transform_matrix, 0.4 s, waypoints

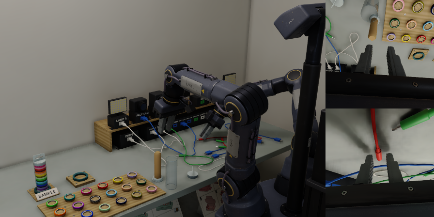R 580 -136 824, 22 53 -82, -93 38 0, 22. L 338 289 1047, 31 -1 -95, 1 100 0, 25. Base. Camera -702 1105 1593, 74 -58 -34, -61 -79 0
right matrix: -0.308 -0.926 0.217 0.580 -0.757 0.377 0.534 -0.136 -0.577 0.000 -0.817 0.824; gripper: 0.022
left matrix: -0.952 0.006 0.307 0.338 0.005 1.000 -0.006 0.289 -0.307 -0.004 -0.952 1.047; gripper: 0.025
base: 0.000 0.000 0.000

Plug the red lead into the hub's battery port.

right matrix: -0.308 -0.926 0.218 0.581 -0.757 0.378 0.533 -0.134 -0.576 -0.001 -0.817 0.816; gripper: 0.000
left matrix: -0.952 0.006 0.307 0.338 0.004 1.000 -0.007 0.289 -0.307 -0.005 -0.952 1.047
